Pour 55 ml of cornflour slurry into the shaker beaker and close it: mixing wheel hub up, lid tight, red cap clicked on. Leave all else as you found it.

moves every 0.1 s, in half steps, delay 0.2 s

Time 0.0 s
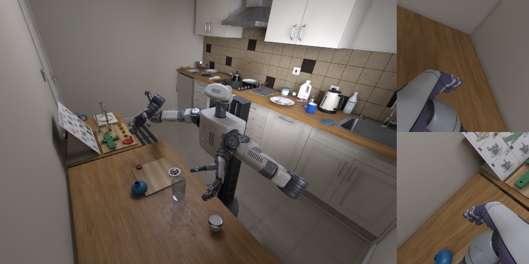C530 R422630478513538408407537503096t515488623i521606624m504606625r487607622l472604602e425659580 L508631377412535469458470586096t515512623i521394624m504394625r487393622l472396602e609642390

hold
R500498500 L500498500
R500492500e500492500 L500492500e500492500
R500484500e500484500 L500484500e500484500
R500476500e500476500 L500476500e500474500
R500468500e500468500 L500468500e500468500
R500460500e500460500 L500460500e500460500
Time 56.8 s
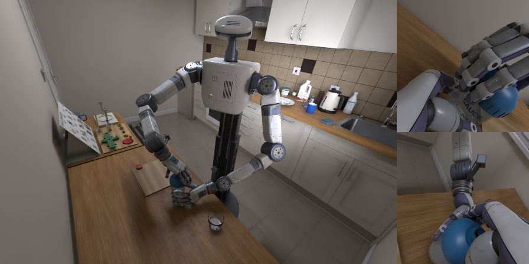C530 R484661412499600498599500484096t515489623i521604624m504605625r487605622l472603603e434598488 L485677409412525541542500591060t518487628i526412629m502412632r488396621l472398603e607638445

hold
hold
hold
hold
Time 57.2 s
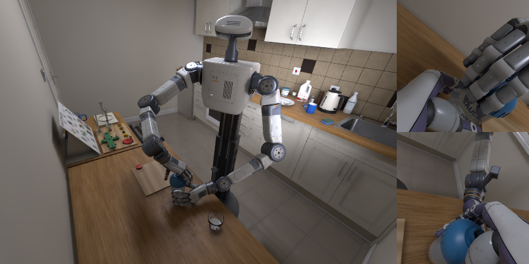C530 R484661412499600498600501503096t515489623i521604624m504605625r487605622l472603603e437598484 L486677409412525541542500591060t518487628i526412629m502412632r488396621l472398603e607638445

hold
hold
hold
hold
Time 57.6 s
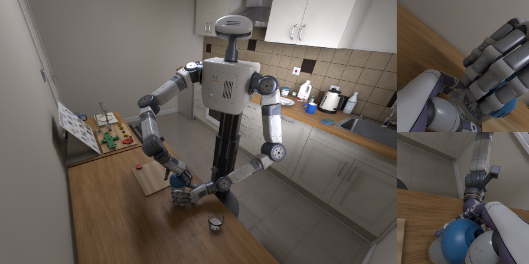C530 R484661411499600498600501502096t515489623i521604624m504605625r487605622l472603603e437598484 L486677409412524541542500591060t518487628i526412629m502412632r488396621l472398603e607638445

Rt500510501i500492501m500495500r500495500l500497502
Ri500491501
Rt500509501i500492501m500495500l500497502
Rt500507500i500494500m500495500r500495500l500497501
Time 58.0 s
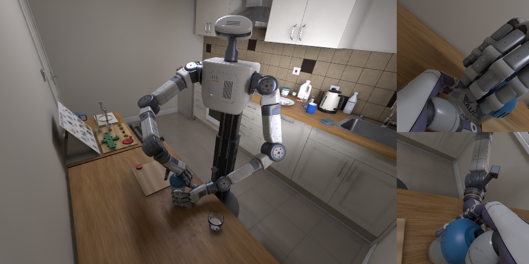C530 R483661412499600498600501502096t515491623i521603624m504604625r487604622l472603603e437598484 L486677409412525541542500591060t518487628i526412629m502412632r488396621l472398603e607638445

Rt500507500i500494500m500495500r500495500l500497502
Rt500506500i500498500m500495500r500495500l500495502
Rt500502500i500501500m500495500r500495500l500495502
Rm500499500r500495500l500498501
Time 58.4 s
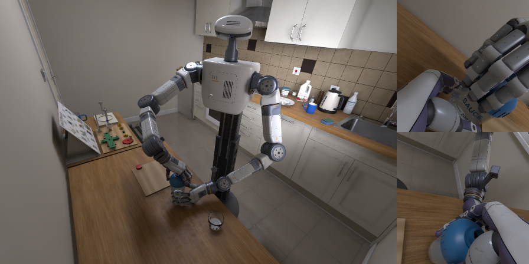C530 R483661412499600498600501502078t515502624i521593625m504597625r487598622l473597606e437598484 L485677409412525541542500591060t518487628i526412629m502412632r488396621l472398603e607638445

Rt501523499i500486501m500495500r500493500l500496502
Rt502543494i499476500m500489500
R500500500500510500500t504554486i499469498m500484499r501493500
R503500500500550497500r501492500
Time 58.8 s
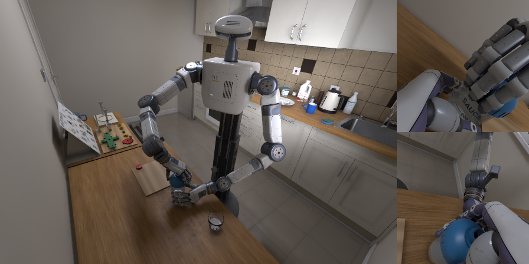C530 R483661412499600498600501502076t515504624i521594625m504596625r487592622l472593608e437598484 L485677409412525541542500591060t518487628i526412629m502412632r488396621l472398603e607638445

R506502503499588496500t503552485i499469497m501483499l500499500e454506564
R506500503499600496500e455510572
R506500503499594496500m501482499e475528566
R507502499499590496500
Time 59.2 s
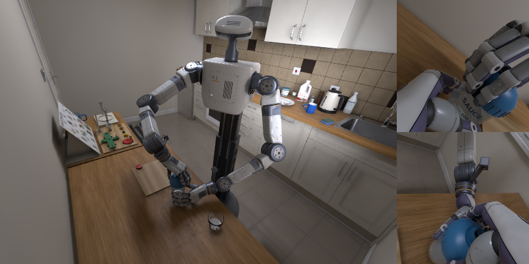C530 R484661411499600499596501473072t516507625i522593625m504596625r487591622l472590609e433599491 L486677409412524541543499590060t518487628i526412629m502412632r488396621l472398603e607638444

R507502496499590496500e501536547
R507502496499588496500e512542536
R506502497499594496500
R504502496499602496500
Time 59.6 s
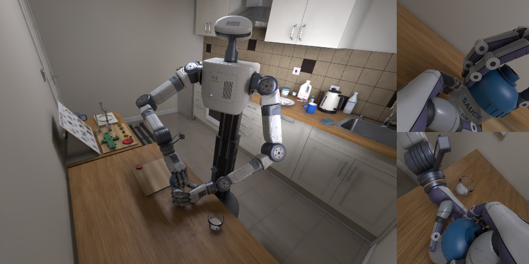C530 R485661412500600498568498426072t516507625i522592625m504596625r487591622l472589609e429604501 L485677409412525541543500590060t518487628i526412629m502412632r488396621l472398603e607638444

R503502494499612496500
R503502492500616494500
R502502490500620494500
R500502492501622496500e605552450
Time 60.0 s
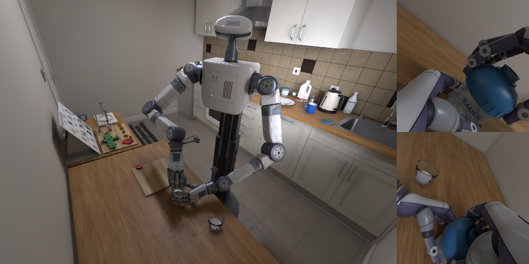C530 R486661411502600496500496400072t516507625i522592625m504596625r487591622l472589609e437616505 L485677409412525541543500590060t517487628i526412629m502412632r488396621l472398603e607638444

R497500494501600499500
R499500499501556501500t513552486i497472498
R499502501501520501500t518552486m498482499
hold
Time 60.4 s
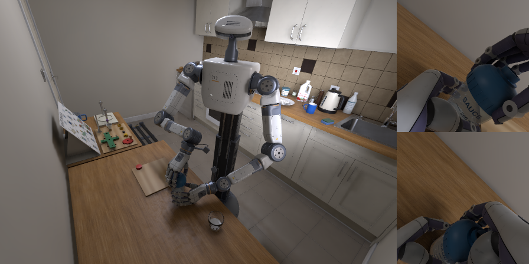C530 R487661409503600494436497423072t507506624i523591625m506596625r488593621l472589609e456627498 L485677410413524542544500590060t517487628i526412629m502412632r488396621l472398603e607637444

Rt519552485i496472497
Rt515540493i497479499m498486499r499492501
Rt505514500i499493500m499495500r500498500
Rt499499500i500501500m500501500r500501500l500501500
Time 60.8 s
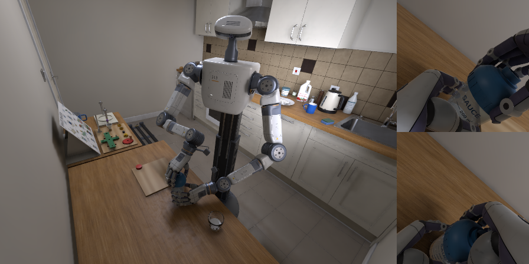C530 R486661409501600494427497432072t507507624i524591625m506596625r488594621l472589609e457628498 L485677410413524544545500589060t516487628i527412629m502412632r488396621l472398603e607637443

Rt499497499i500503500m500503500r500503500
Rt500495499i500505500m500505500r500505500l500504499
Rt505479497i498515498m499510500r499511500l500511495
R500500500t507482499i497515498m498509500l500513494
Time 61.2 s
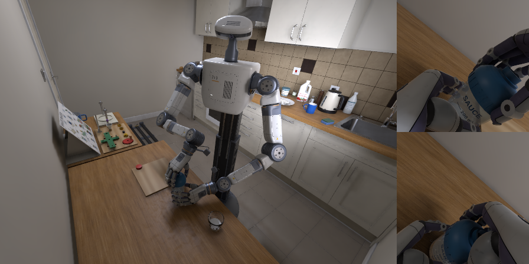C530 R486661409501600494426497433076t506504623i524592625m507598625r489596621l472590609e458628497 L486677410413524543544500590060t517487628i527412629m501412632r488396621l472398603e607637443

Rt507489500i497510498m498505500l500508496
Rt505500501i498501500m498500500l500505497
Ri499496501r500499500
R499496499t502502501i500497501r500498500
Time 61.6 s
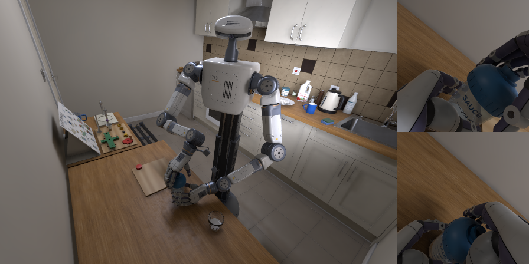C530 R486661409501600494425497434096t511486622i522608623m505608625r488607621l472600604e458628497 L486677409412525542543500590060t518487628i526412629m501412632r488396621l472398603e607638444

R500478500m500497500l500500501
R499458501l499500500
R499436504499504499500t500501500
R491430508497508497500
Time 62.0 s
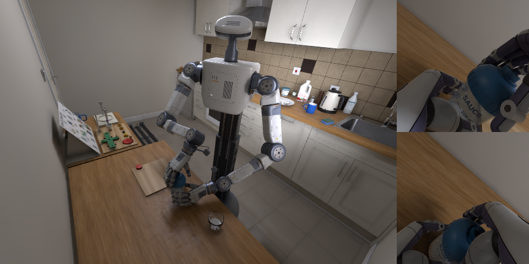C530 R486660409501600494425497434096t515489623i521604625m504606625r488605621l472604603e458628497 L486677409412524541542500591060t518487628i526412629m501412632r488396621l472398603e607638445

R484438515492516497500l500502499
R474454519487524496500e487498510
R473470521487524496500
R477480517490520496500
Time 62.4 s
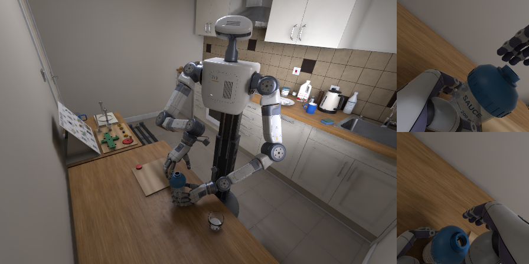C530 R485647411502600491422496438096t515490623i521604625m504604625r488605621l472600604e457626495 L486677409412524541542500591060t518487628i526412629m501412632r488396621l472398603e607638445

R486490511494512497500
hold
hold
hold
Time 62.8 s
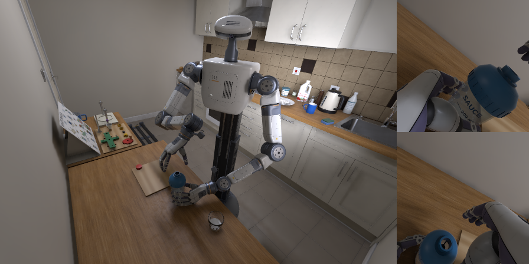C530 R480642414504599484414495450096t515490623i521604625m504604625r488605621l472603603e455627498 L486677409412524541542500591060t518487628i526412629m501412632r488396621l472398603e607638445

Rm500499500
Ri498501500m500485499r500491501l500499501
Rt500499500i496501499m501454484r500463496l502480506
Rt500498500i495501499m501446465r501439470l505449497
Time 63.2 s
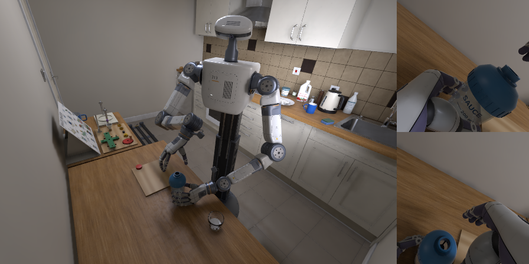C530 R480642414504599484413495450096t515490623i521604625m504604625r488605621l472603603e455627498 L486677409412524541542500591060t518487628i526412629m501412632r488396621l472398603e607638445

Ri496501499m502458453r502447450l507438471
Rm501482464r502472454l505458452
Rr501495474
Rr501500490l499501482
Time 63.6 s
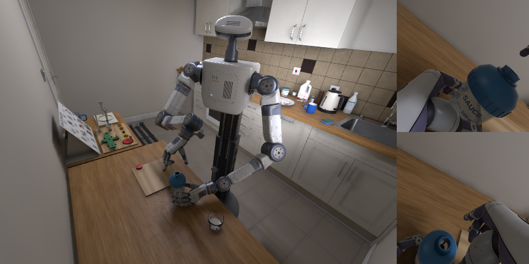C530 R480642414504599484414495450073t515488623i517601625m505549593r489546595l477553601e455627498 L486677409412524541542500591060t518487628i526412629m501412632r488396621l472398603e607638445

Rr500500495l500501496
Rr500500498l501500498
Rr500500498l501500498
Rr500500499
